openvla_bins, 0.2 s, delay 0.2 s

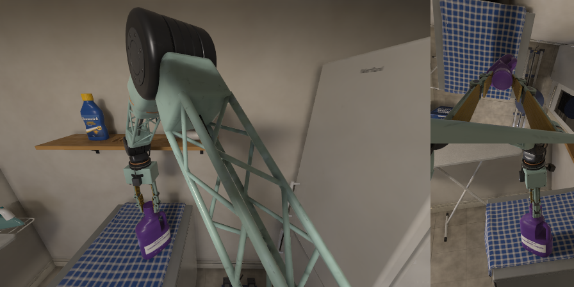R -337 321 731, 0 94 34, 100 1 -2, 57. Camera 850, 0 -94 -34

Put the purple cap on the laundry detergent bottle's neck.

128 133 130 128 131 129 68
